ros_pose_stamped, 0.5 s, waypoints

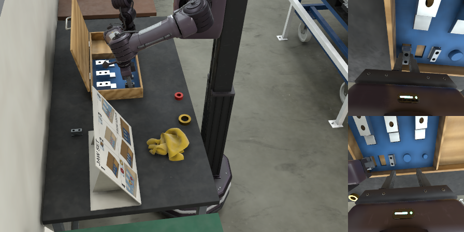R 340 -168 141, 0 0 -100, 8 -100 0, 56. L 339 -18 62, -17 -1 -98, 9 -100 -1, 16. Base. Camera 299 1536 1348, -9 -71 -70, -100 8 5
right_pose: {position: {x: 0.3402, y: -0.1680, z: 0.1414}, orientation: {x: -0.999, y: -0.040, z: 0.001, w: 0.002}}
right_gripper: {position: 0.0563}
left_pose: {position: {x: 0.3395, y: -0.0177, z: 0.0620}, orientation: {x: -0.995, y: -0.045, z: 0.087, w: 0.001}}
left_gripper: {position: 0.0163}
base: {forward: 0.0000, left: 0.0000, turn_left: 0.000}

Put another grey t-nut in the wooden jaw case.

right_pose: {position: {x: 0.3403, y: -0.1678, z: 0.1416}, orientation: {x: -0.999, y: -0.040, z: 0.001, w: 0.002}}
left_pose: {position: {x: 0.3377, y: -0.0196, z: 0.0574}, orientation: {x: -0.992, y: -0.045, z: 0.113, w: 0.042}}
left_gripper: {position: 0.0000}
